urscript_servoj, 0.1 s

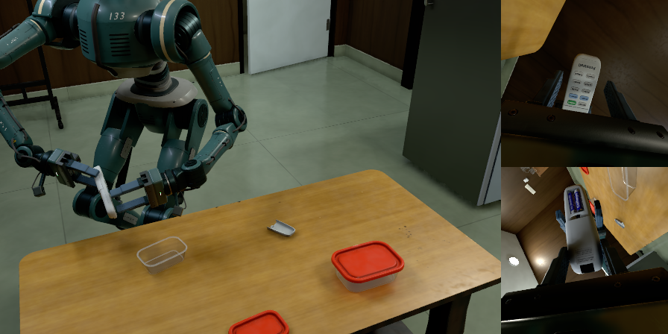R joints 78 11 -126 78 46 35 -38, 419 145 713, -7 98 -18, -39 -19 -90, 49. L joints -13 23 7 99 104 -48 -150, 451 233 683, 70 -70 -15, 39 19 90, 66. Torso joints 247. Base. Camera 1299 964 1385, -80 -34 -50, -38 92 -2
servoj([1.3561, 0.1902, -2.2067, 1.3577, 0.8080, 0.6130, -0.6566]) # right
rq_move(141) # right
servoj([-0.2201, 0.4079, 0.1273, 1.7303, 1.8075, -0.8454, -2.6145]) # left
rq_move(101) # left
set_torso([0.247])
set_base([0.000, 0.000, 0.0000])

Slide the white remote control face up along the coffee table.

servoj([1.3555, 0.1906, -2.2060, 1.3576, 0.8078, 0.6139, -0.6582]) # right
rq_move(165) # right
servoj([-0.1964, 0.4005, 0.1081, 1.7167, 1.7917, -0.8358, -2.6075]) # left
rq_move(177) # left
